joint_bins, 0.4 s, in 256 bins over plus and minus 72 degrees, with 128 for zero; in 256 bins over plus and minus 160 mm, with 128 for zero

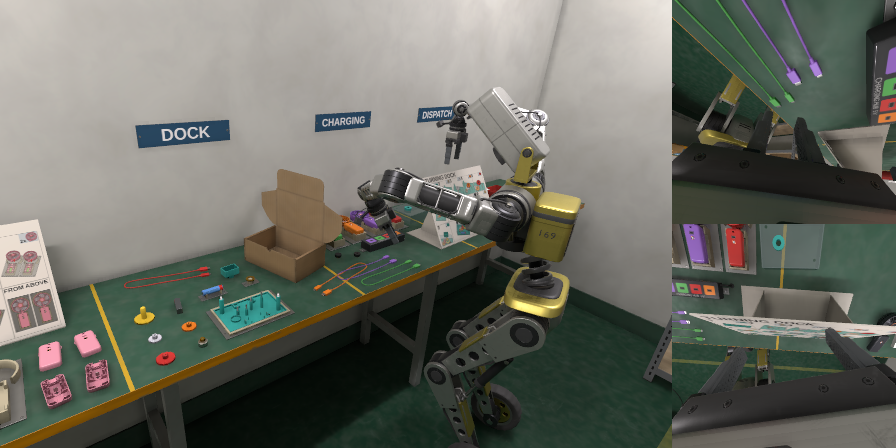R joints -14 130 29 97 -50 94 -156, 381 -342 1111, 0 0 -100, 0 -100 0, 110. L joints 107 25 -124 83 -36 76 68, 410 86 885, -47 -28 -84, 51 -86 0, 31. Torso joints 344. Base. Camera -134 1325 1507, 50 -77 -40, -83 -56 5

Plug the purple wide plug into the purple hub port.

128 128 128 128 128 128 128 255 126 143 124 141 132 104 152 71 128 128 128 128
